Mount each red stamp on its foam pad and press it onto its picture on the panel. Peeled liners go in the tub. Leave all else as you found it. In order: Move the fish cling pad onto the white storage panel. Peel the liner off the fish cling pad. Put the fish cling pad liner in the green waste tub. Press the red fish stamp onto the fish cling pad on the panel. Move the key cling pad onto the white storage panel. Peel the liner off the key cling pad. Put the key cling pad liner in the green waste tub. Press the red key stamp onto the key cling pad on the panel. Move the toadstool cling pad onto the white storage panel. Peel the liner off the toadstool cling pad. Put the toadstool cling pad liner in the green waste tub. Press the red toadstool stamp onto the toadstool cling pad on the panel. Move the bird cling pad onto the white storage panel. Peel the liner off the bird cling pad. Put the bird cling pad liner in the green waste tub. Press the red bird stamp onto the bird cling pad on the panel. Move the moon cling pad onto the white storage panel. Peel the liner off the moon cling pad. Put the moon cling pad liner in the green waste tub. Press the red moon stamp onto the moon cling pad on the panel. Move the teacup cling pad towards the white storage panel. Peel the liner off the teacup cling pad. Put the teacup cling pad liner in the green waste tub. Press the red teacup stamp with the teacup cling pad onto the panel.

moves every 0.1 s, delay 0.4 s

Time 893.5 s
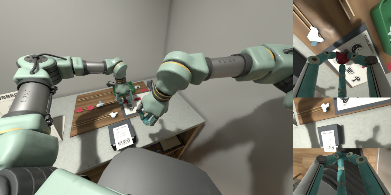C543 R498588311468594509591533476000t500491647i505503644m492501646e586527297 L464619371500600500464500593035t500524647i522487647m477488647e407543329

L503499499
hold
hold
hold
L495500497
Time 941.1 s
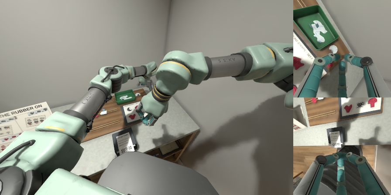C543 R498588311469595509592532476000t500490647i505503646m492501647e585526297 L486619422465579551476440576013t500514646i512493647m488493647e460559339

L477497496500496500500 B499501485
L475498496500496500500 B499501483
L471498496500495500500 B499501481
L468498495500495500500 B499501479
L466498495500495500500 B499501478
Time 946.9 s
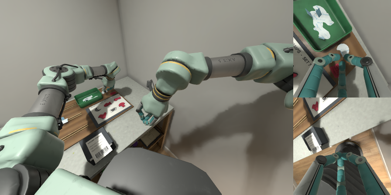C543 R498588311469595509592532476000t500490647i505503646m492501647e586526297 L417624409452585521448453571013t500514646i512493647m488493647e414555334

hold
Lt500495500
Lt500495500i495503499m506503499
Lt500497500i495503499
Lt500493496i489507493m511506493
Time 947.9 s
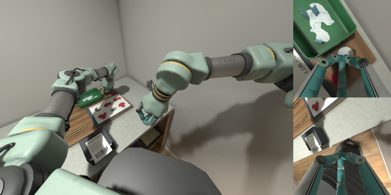C543 R498588311469595509592532476000t500490647i505503646m492501647e586526297 L414631410453587513447461575000t500509647i506497647m494497647e421561336

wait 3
L501498498
hold
hold
L503490498t500478486i472516475m528516476
L504481499500501500500t500478485m528516475
L506471499500506500500
L507467496500513500500
L509466490500524500500
L510469482500533500500
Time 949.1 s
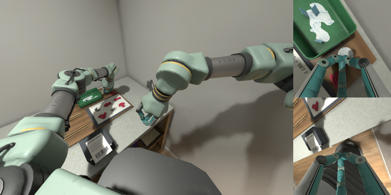C543 R498588311469595509592532476000t500491647i505503646m492501647e586526297 L414630410453587513447461575000t500508645i505497646m495497645e422561336

L512476475500542500500
L513485469500547500500
L513492466500550500500
L513496466500552500500
L512498468499552499500
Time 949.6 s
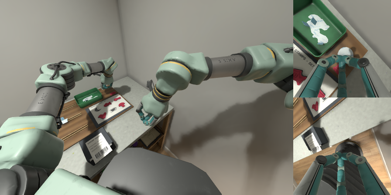C543 R498588311469595508592532476000t500491647i505503646m492501647e585526297 L417619408457587523465461585000t500508645i505497646m495497645e411551332

L511498469499552499500
L511499470499551499500
L510498471500551500500
L510499472500552500500
Rm506499498 L510499472500552500500
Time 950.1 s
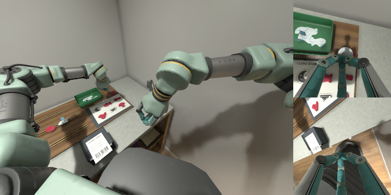C543 R498588311469595509592532477000t500491647i505503646m492501647e586526297 L423615397482587545529461587000t500508645i505497646m495497645e388549317

L511500472500552499500
L512501471500552499500
L512504471500552499500
L514505470500552499500
L515508469500550500500e504500505
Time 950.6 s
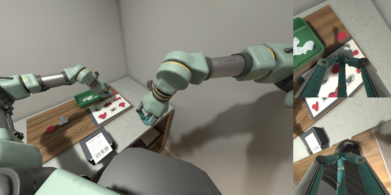C543 R498588311469595509592532476000t500491647i505503646m492501647e586526297 L428615385516588545580462546000t500508645i505497646m495497645e375553303

L516510468500546500500e506498508
L515510471500537500500
L513509475500526500500i471516475
L508506484500515500500
L505503491
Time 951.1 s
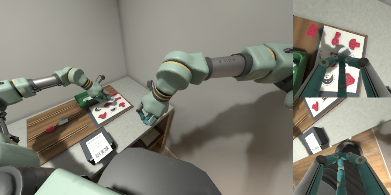C543 R498588311469595509592532476000t500491647i505503646m492501647e586526297 L433618373543588522590461481000t500508645i505497646m495497645e372555300

hold
hold
hold
hold
hold
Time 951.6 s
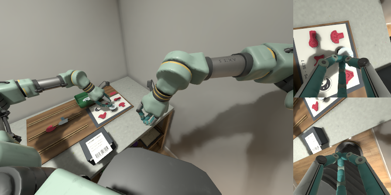C543 R498588311469595509592532476000t500491647i505503646m492501647e586526297 L438621364548588505577461449000t500508645i505497646m495497645e373555301

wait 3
L501498499
L503498500500501500500 B500500502
Ri498497498 L505498501 B500500504
L508499502500502500500 B500499507
L510499503500502500500 B500499509
L513499504501503500500 B501499512
L515498505501503500500 B501500514
L517498506501504500500 B501499516
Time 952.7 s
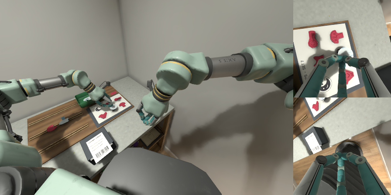C543 R498588311469595509592532476000t500491647i505503646m492501647e586526297 L439621364548588504576461449000t500508645i505497646m495497645e374555303

L519498507500504500500 B500499518
L522498507500505500500 B500499520
L525498507500505500500 B501499522
L526498507500505500500 B501498523
L528499508500505500500 B501498524
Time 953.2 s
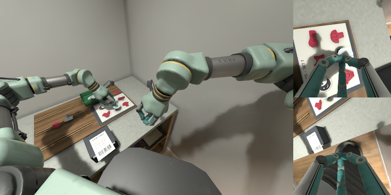C543 R498588311469595508592532476000t500491647i505503645m492501647e586526296 L444622366548588503574461445000t500508645i505497646m495497645e378554307

L529498508500506500500 B501498524
L529498507501506500500 B501499525
L529498506500506500500 B501499526
L530499506500506500500 B500499526
L530498505500506500500 B501498526
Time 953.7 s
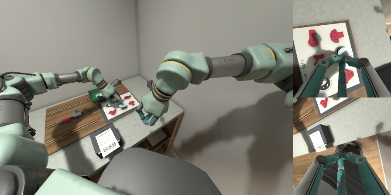C543 R498588311469595509592532476000t500491647i505503645m492501647e586526296 L455622370548588499570461440000t500508645i505497646m495497645e385554315

L531498505501506500500 B501498526
L530498504501506500500 B501498525
L529499504500506500500 B500499524
L527499503500506500500 B501499523
L526498502500505500500 B501499522
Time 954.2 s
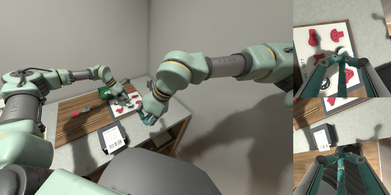C543 R498588311469595509592532477000t500491647i505503645m492501647e586526296 L467621373548588494564461434000t500508645i505497646m495497645e394554323

L524498502500505500500e524498513 B501498520
L523498502500504500500 B500499518
L521498501501504500500 B500499516
L518498500501503500500 B500499514
L515498500500503500500 B501499512
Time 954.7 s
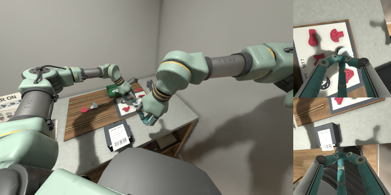C543 R498588311469595509592532476000t500491647i505503645m492501647e586526296 L478622374547588490558461429000t500508645i505497646m495497645e404554329

L513498499500502500500 B501499510
L510499500500502500500 B500500507
L506499499 B500500505
L503498498
L501498498
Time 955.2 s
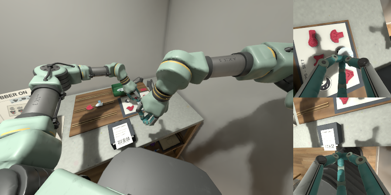C543 R498587311469595509592532477000t500491647i505503645m492501647e586526297 L485621375547588488555461426000t500508645i505497646m495497645e410553332

hold
hold
R501504508499504501500 L502505500500502500500
R501509518498509502500 L502511501500504500500
R501516531497518503500 L503514501500512500500
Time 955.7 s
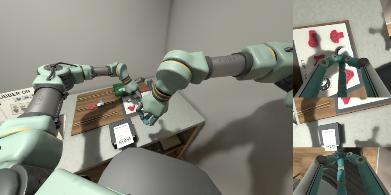C543 R498588311469595509592532477000t500491647i505503645m492501647e586526297 L487621375547588488553461425000t500508645i505497646m495497645e412553333

R501521541495525505500 L502513501500518500500
R501525549493534506500 L502512500500518500500
R501528553492541508500 L501513499
R501529554491546508500 L501509499500505500500
R500528553491549509500 L500505498
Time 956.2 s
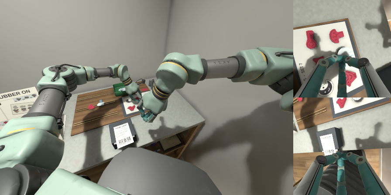C543 R498591318468594510587534465000t500491647i505503645m492501647e586528298 L488625376546587484548461422000t500508645i505497646m495497645e414555334

R500528553491549509500
R500529553491549509500
R500532554491547509500
R498534552492544508500
R496535545494537507500
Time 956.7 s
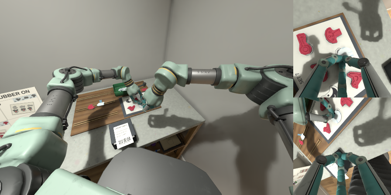C543 R498603340466592518547533418000t500491647i505503645m492501647e583541302 L488629376543587478537460416000t500508645i505497646m495497645e419558336

R494534536496529505500
R494529524497518503500 L501498498
R495523515
R497513507500503501500
R499506502501501500500
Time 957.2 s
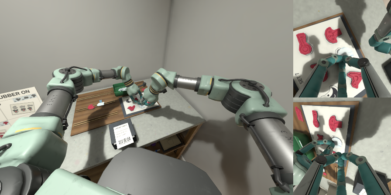C543 R497617362470591527486524404000t500491647i505503645m492501647e574554306 L488629376543587478537460416000t500508645i505497646m495497645e419558335

hold
R500499498
hold
hold
hold
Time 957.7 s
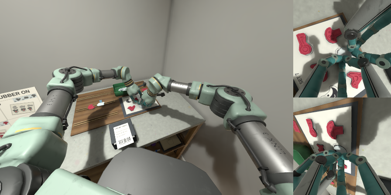C543 R496625367471591529474521406000t500491647i505503645m492501647e568561308 L488629376543587478537461416000t500508645i505497646m495497645e419558335

R498502501
R496507503
R495511504
R496512503
R498511501
R500510499
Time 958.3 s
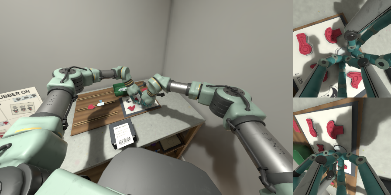C543 R495625368472591529474522406000t500491647i505503645m492501647e568561308 L488629376543587478537460416000t500508645i505497646m495497645e419558336

R502510498
R502511497t500509496i492494496m511497494
R503514497t500518489i481488486m522490484
R503516497t500527482i472483475m532485473
R503516497i472483475 L501497499500500501500
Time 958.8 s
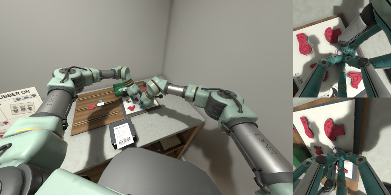C543 R494630369471591529474522406000t500491647i504502645m492501647e565565308 L488629376543587478537461416000t500507645i505497646m495497645e420558336

Rm532486474 L501495499501500501500
L501492498501500502500
L502490498502500503500
Rt500526484i473483476m533486474 L502488498502500504500
L503487497502500504500
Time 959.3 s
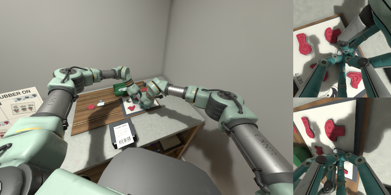C542 R494630370471590531475524406000t500492646i502502644m493499646e565566309 L488629376543588478537461416000t500507645i505497646m495497645e420558336

L502486498502500503500i471517474
L502487498
Lm528519474
R502516496
Rt500527483 Lt500484489
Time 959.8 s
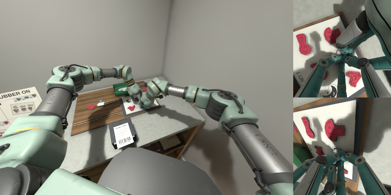C543 R494630370471590531475524406000t500492646i502502645m493499646e565566308 L489628375538590481539465415000t500507645i505496646m495495646e420556336

hold
hold
hold
hold
R501500500500500500500 L501500500
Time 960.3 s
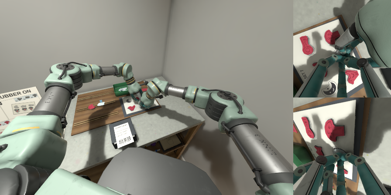C542 R494630371471590531475524406000t500492646i502502645m493499646e565566309 L489625376538591482539467414000t500503642i506497646m495497646e420554337

Li471517473
Lt500484488i471516473m528517474
Lm527516474
Lt500485488i472515474
R501500498 Lt500490492i477512480m522513480
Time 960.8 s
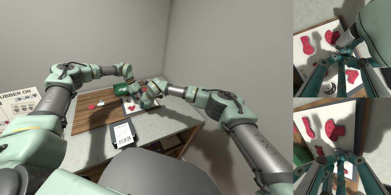C542 R494630371471590532475525406000t500492646i502502645m493499646e565566309 L489624376538591482539466414000t500503643i506497647m495496646e420554337

R501498498497501500500 L500498499498502502500t500508504i500499501m499499501
R502495497496501500500 L500497500496503505500t500514504i509493502m490494502
R504493493 L500497501494505508500t500513504
R505491490m533485472 L499499503493506509500
R506492490 L498502504492507509500t500502501i503498500
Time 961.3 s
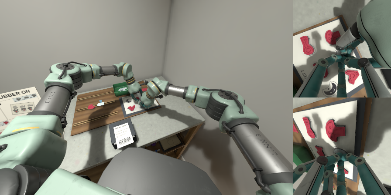C543 R494630370471590532475524406000t500493647i502503645m492500647e566566308 L489625375537591481539466414000t500504641i506496646m495496646e420553336

R506494492 L497503504493506508500m496498501
L499502501495504506500t500499500i499501499m500501500
Lt500499500
R500498498t500525483i474483475m532486473 L500499498t500498500i499502499
Rt500519488i480486483m525489481 Lm501501500
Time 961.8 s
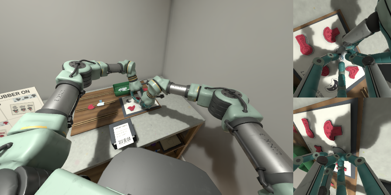C543 R495628367471591529474521406000t500493647i502503645m492500647e567564308 L488625377526592470536462415018t500517646i514490648m486490647e430552338

Rt500512493i488491491m517493489
Rt500505497i496495497m509498496
Rt500502498i500497499m505500498 Lm501501499
Rm505499497 Lt500499501i499501500
Ri499497498
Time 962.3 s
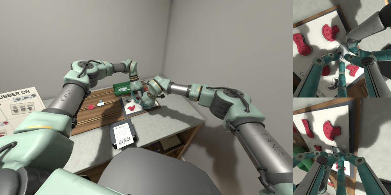C543 R496627367471591529474521406000t500493647i502503645m492500647e568563308 L487625377522592467536461415015t500515646i513492647m487492647e436553339

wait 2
L500502497
L501506496
L501508495
L502507495
L502505496
L502503496
hold
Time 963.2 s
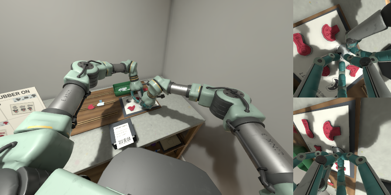C543 R495627367471591529474521406000t500491647i504503645m492501647e568563308 L487626377522592467536461415012t500514647i512493647m488492646e436553339

hold
L500499498
Lt500495500i497502500m503502500
Lt500494500i496503500m504503500
Lt500494500i496503500
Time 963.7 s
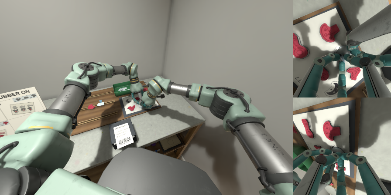C543 R495627367471591529474521406000t500491647i504503645m492501647e568563308 L488629376522592467536461415012t500514647i512493647m488492646e436555339

Lt500498500i495503500m504503500
Lt500500499i495503500m504502500
Li500500499m502501500
Lt500487494i489507492m511507493
Lt500477487i477513481m522513482
Lt500472482i470517473m529517473
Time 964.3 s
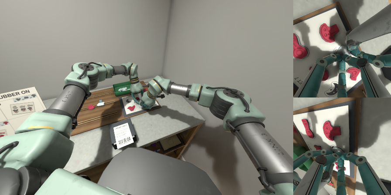C543 R495627367471591529474521406000t500491647i504503645m492501647e568563308 L488629376522592467536461415004t500509648i509495647m491495647e436555339

Li471518474
hold
Li472517475
R499498501
R496498505500500499500
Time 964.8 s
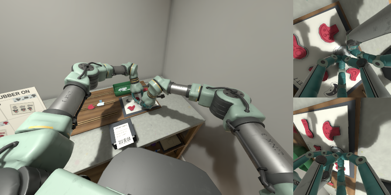C543 R495627367471591529474521406000t500491647i504503645m492501647e568563308 L488629376522592467536461415000t500506646i505496645m495496645e436555339

R494500507
R494503507
R497506505
R499507502
R501508499501500500500
R501508498
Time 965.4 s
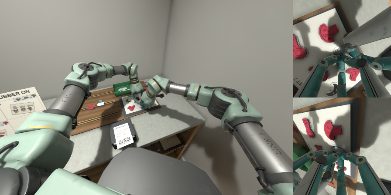C543 R494627368471592528474521406000t500491647i504503645m492501647e566563308 L488629376522592467536461415000t500506646i505496645m495496645e436555339

R502509497
R502511497t500513493i488491492m517493490
R502512497t500522486i477485481m527487479
Rt500527482i473483475m532485473 L501497498
Rt500526483 L501495498500500501500
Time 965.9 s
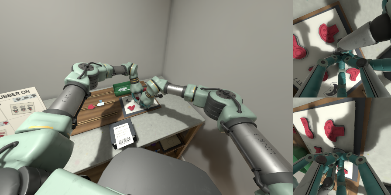C543 R493630370472591529474522406000t500491647i504503645m491501647e564565308 L488629376522592467536461415000t500506646i505496645m495496645e436555339

Ri474484476m532486474 L501493498501500502500
Rt500526484 L501491497501500503500
L502490497502500503500i472518474
Ri474483477 L502489497
Rt500526484i473483477m533486474 L502489498501500502500
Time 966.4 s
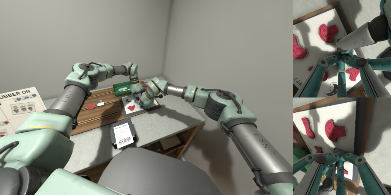C543 R493630371471591531474524406000t500492646i502502644m492499646e564566308 L488629376521592467536461415000t500506646i505495645m495495645e436555340

Ri473483476
hold
Rt500526483 L501492499
hold
hold
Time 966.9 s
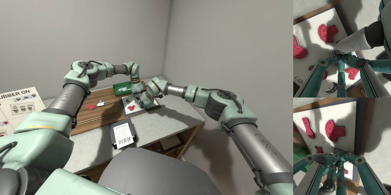C543 R493630370471591531474524406000t500492646i502502644m492499646e565565308 L488628375518593469537465414000t500505646i505495646m495495645e436553339

hold
R501514497 L501494499500500499500
R502516497 L500495499499500498500
R502518497 L500495500
R502519497 L500496500499500498500
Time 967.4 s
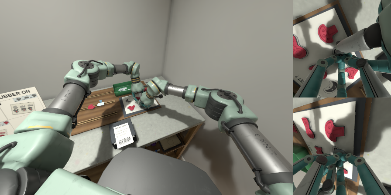C543 R493630370471591531474523406000t500492646i501503645m492498646e565566308 L488628376517594469538465414000t500505646i505494646m495495646e437552340

R502520497
hold
hold
R502516497
R502512497 L501494499
